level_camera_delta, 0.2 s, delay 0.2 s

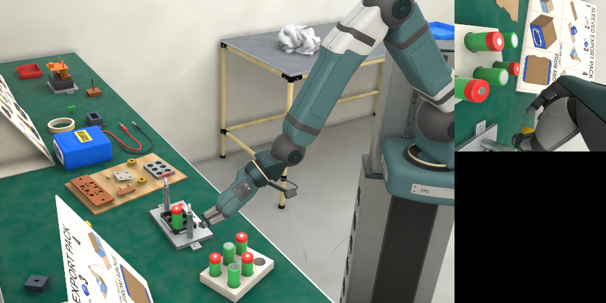R -34 669 913, -60 72 34, -50 -1 -86, 21, tips 15 22 124, 15 72 126, 7 43 74. Base. Camera 776, 0 48 88, 100 -1 0

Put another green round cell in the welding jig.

R569500433500482498503t500499500i500502500m500500499 B500500500
